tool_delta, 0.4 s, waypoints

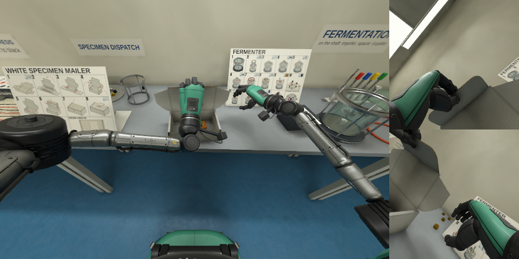R 209 357 515, -34 77 54, -40 -64 66, 47, tips 15 16 124, 21 78 125, 4 78 125, -12 79 122, -27 80 109. L 4 242 437, -4 18 98, -13 98 -18, 0, tips 16 -40 124, 21 -53 126, 5 -51 126, -13 -49 122, -28 -50 110. Base. Head 0 40. Camera 1295, 0 73 68, 100 0 0

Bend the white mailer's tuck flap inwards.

R500501500500500500501t500500500i500501500m500499500r500500500l500500500 L501516501532495499501t501479491i499513494m500506497r501505498l502504498 B500500500
